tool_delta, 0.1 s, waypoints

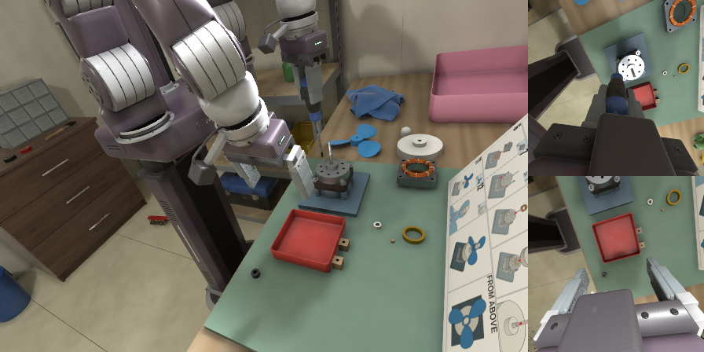R -45 282 371, 14 97 21, 84 -1 -54, 94. L 45 235 595, 0 100 0, 51 0 -86, 29. Base. Camera 497, -14 57 81, 97 24 0

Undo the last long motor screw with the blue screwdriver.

R500501500501500500500 L502498500500500559471 B500500500
